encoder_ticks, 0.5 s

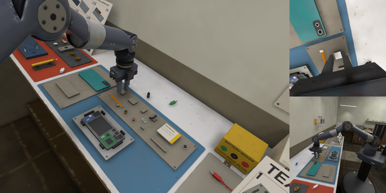R joints 44 74 38 0 68 104, 524 -445 26, 0 0 -100, 54 -84 0, 29. Torso joints 544. Base. Camera -75 -350 522, 72 -24 -65, -20 -97 14
2546,2889,2480,2047,2823,3229,29,544,0,0,2048

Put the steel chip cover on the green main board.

2546,2893,2478,2047,2821,3230,18,544,0,0,2048
